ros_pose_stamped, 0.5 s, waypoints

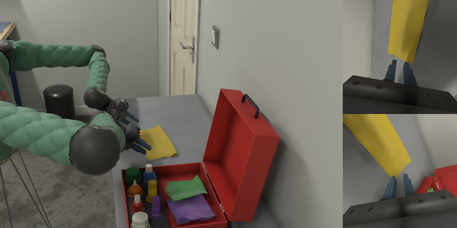R 652 -111 48, 76 8 -65, 65 -25 72, 20. L 626 115 49, 76 8 -64, -64 -3 -76, 20. Base. Camera 531 -1376 831, 15 88 -45, 99 -17 1
right_pose: {position: {x: 0.6520, y: -0.1106, z: 0.0475}, orientation: {x: 0.707, y: 0.569, z: 0.354, w: 0.225}}
right_gripper: {position: 0.0197}
left_pose: {position: {x: 0.6262, y: 0.1154, z: 0.0488}, orientation: {x: -0.663, y: 0.618, z: -0.278, w: 0.317}}
left_gripper: {position: 0.0197}
base: {forward: 0.0000, left: 0.0000, turn_left: 0.000}

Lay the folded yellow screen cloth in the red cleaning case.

right_pose: {position: {x: 0.6536, y: -0.0894, z: 0.0863}, orientation: {x: 0.834, y: 0.470, z: 0.258, w: 0.125}}
left_pose: {position: {x: 0.6254, y: 0.1493, z: 0.0801}, orientation: {x: -0.720, y: 0.615, z: -0.250, w: 0.200}}
base: {forward: 0.0000, left: -0.0001, turn_left: 0.000}
